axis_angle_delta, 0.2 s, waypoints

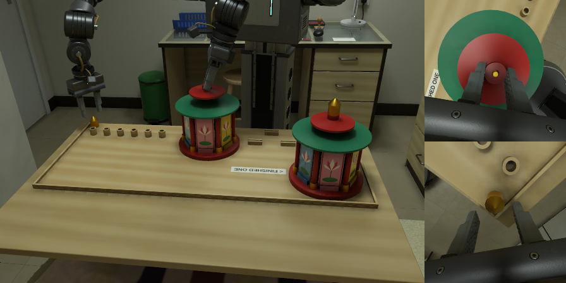R 571 -411 64, 0 0 -100, 94 -35 0, 46. L 547 17 206, 14 -31 -94, -91 -42 0, 27. Base. Camera 1472 455 595, -79 -37 -49, -40 91 -4

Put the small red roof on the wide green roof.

right position: 0.0 0.0 0.0
left position: 0.0 0.0 -0.6; rotation: -0.75 -0.66 -0.08 0.1; gripper: 0.0
base: 0.0 0.0 0.0
